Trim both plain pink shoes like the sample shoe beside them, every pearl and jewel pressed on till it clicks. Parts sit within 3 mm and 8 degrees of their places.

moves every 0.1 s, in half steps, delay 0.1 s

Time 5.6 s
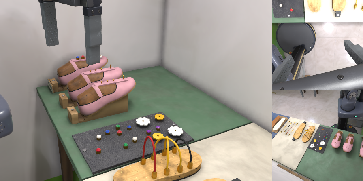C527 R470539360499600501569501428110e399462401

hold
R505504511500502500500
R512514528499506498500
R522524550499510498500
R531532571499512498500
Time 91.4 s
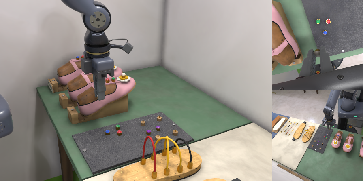C527 R472596434500600500547500412013e422469421

R504464592
R504470596
R504478596
R505484598
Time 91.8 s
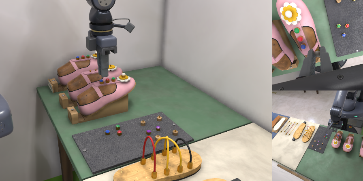C527 R474586456500600499547500412013e419469430

R505492598
R504498596
R504506596
R504518596
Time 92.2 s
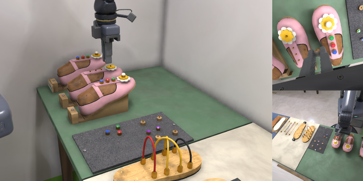C527 R475585478500600499547499412013e422474441

R504528577
R504534548
R503528522
hold
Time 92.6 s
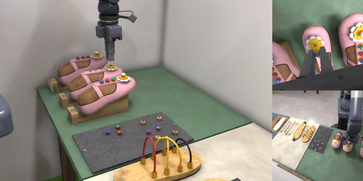C527 R476592493500600499547499412013e426481449

hold
R499498498
hold
R499502498
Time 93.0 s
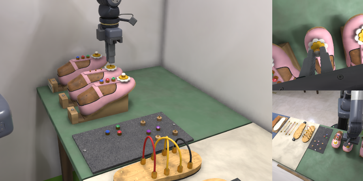C527 R476593493500600500547500412013e426481449

R501504497
R501508497
R499510498
R499510498
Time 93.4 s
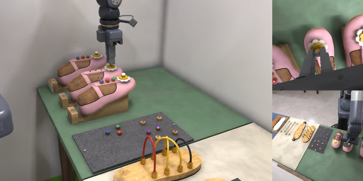C527 R476595493500600500547500412013e427482450

R499508498
R499508498
hold
hold
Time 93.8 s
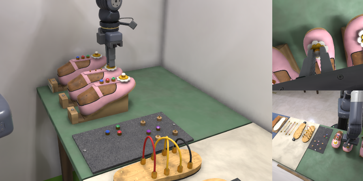C527 R476596493500600500547500412013e427482450

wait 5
R499498498502500499510
R499498498502500499507
hold
hold
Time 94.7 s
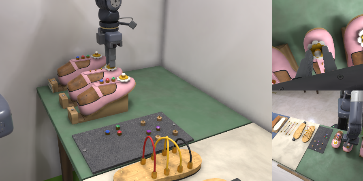C527 R476596493501600500547500412020e427482450

R498492497
R498478497
R499474498
R499482498
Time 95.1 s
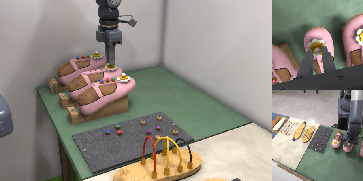C527 R476593493501600500547500412020e426480449

hold
hold
R501498497500500500480
hold
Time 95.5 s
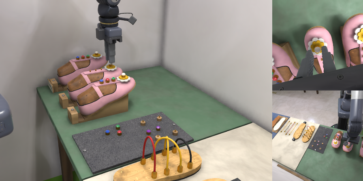C527 R476592493500600500547500412020e426480449

hold
hold
R499500498
R499506498
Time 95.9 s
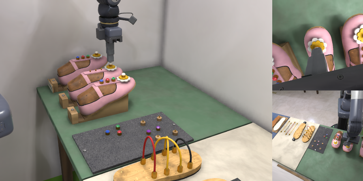C527 R476592493500600500547500412000e426480449

R499514498
R499518498
R499522498
R499528498
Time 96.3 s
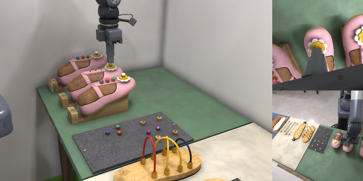C527 R476593493501600501547500412000e426481449

R497530499
R497516499
R497502499499500503520
R499496498
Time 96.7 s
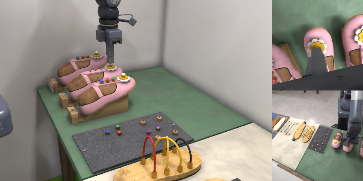C527 R476593493500600500547500412000e426481449

R499492498
hold
hold
R499510498
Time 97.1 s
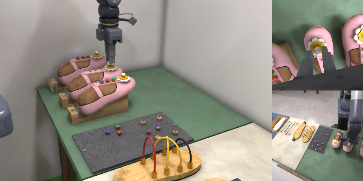C527 R476592493500600500547500412020e426480449

R499522498
R499520498
R500508500
R499502498
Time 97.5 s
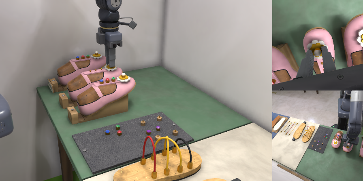C527 R476596493500600500547500412020e427482450

hold
hold
R499498498500500500480
hold
hold
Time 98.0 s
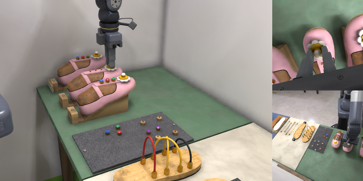C527 R476596493500600500547500412015e427482450

hold
hold
R499496498
R499494498
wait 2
R499494498500500500510
R499494498500500500507
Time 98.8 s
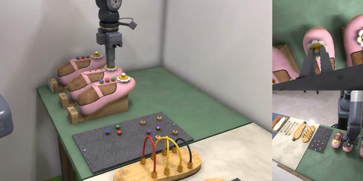C527 R476596493500600500547500412013e427482450

hold
hold
R499488496
R501466490
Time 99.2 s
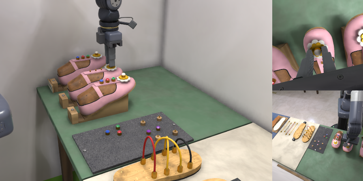C527 R476595493500600500547500412020e427481450

R505454468500502500500
R509458431500506500500
R513472405500510500504
R516486395500510500500
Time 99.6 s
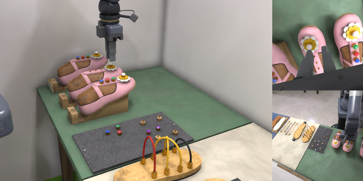C527 R477587483500600500544500410021e424475440

R517502392500510500500
R517514392500510500500
R516526398497510499500
R515536403497510499500
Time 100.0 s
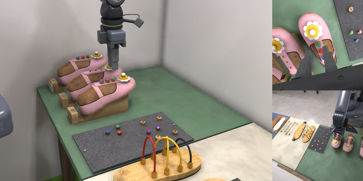C527 R481588459500600501537501407024e425473430

R515550408500510500500
R512562415500510500500
R511576430497510499500
R508586447499510498500
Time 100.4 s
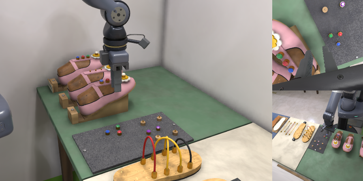C527 R484598442500600501531501405024e431475425

R504586463500512500500
R502572482500512500500
R501546494499508498500
R499518498
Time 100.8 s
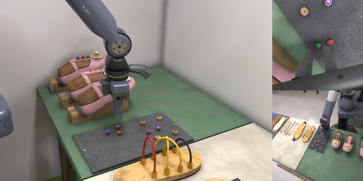C527 R485616434500600501522501403024e443484424

R499502498
hold
hold
R498500501500484500500
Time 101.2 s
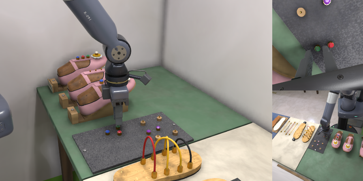C527 R485619433500600500521500402024e445486424

R498502501500468500500
R499504498500464500500
R499504498500464500500
R499504498500464500500
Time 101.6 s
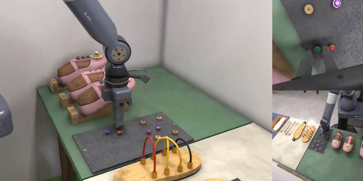C527 R485620433500600500545500411024e446486424

R499504498500464500500
R499504498500464500500
R499502498500464500500
R499502498500464500500
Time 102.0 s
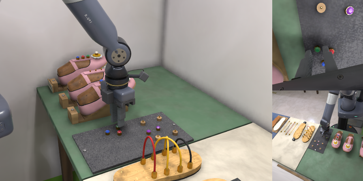C527 R485621433500600500568501427024e446487424

R497504499500468500500
R498512501500480500500
R500520500
R499516498
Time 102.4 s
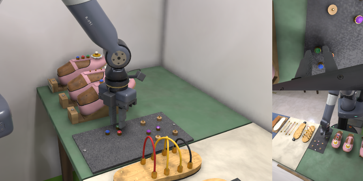C527 R485623433500600501579501439024e447488425

R499508498
hold
hold
R497500499499500498476
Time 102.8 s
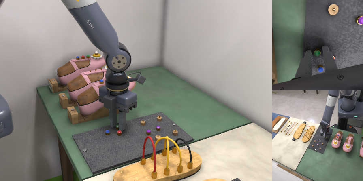C527 R485625433499600500579501439024e449490425

hold
R500498500500500500500
R500498500
hold
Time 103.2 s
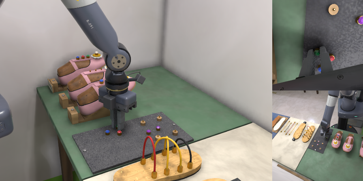C527 R485625433500600500579500439013e449490425

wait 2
R499498498
R499492498
R497472499
R497450502
R495424511500506500500
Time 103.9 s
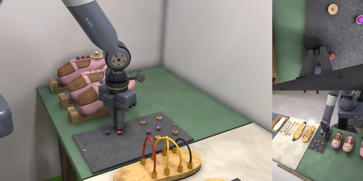C527 R485622433500600500579500439013e447488425

R493406522500514500500
R486404541500516500500
R480412557501516502500
R476428572501514502500
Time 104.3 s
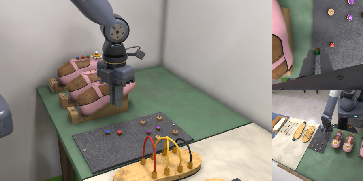C527 R483603438500600500574500432013e434477425

R474442583500514500500
R470454592500516500500
R468466596503516501500
R469478598503516501500
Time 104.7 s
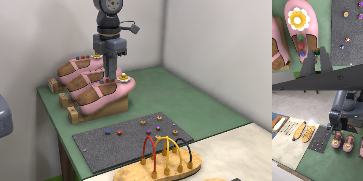C527 R477589459500600499564499423013e422471432

R467490602501516502500
R469506601501514502500
R472520594503514501500
R478532568502516499500
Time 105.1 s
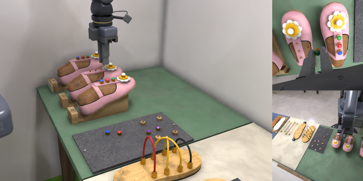C527 R470588481500600500555500416013e421474443

R487538538500514500500
R496526515503508501500
hold
R499500496500502500500
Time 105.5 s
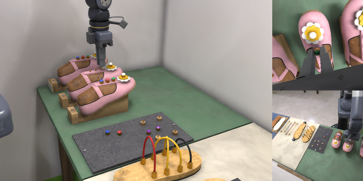C527 R468595489500600500548500412013e422477447

hold
hold
R499502498
R498508497
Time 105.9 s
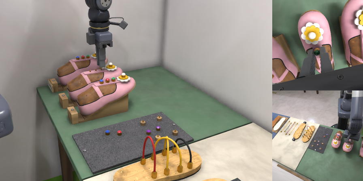C527 R468595489500600500547500412013e422477447

R498510497
R499508498
R500508500
R499508498
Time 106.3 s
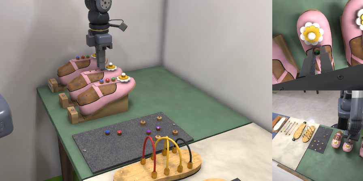C527 R468597489500600500547500412013e423478448

R499506498
hold
hold
R499500498500500500510
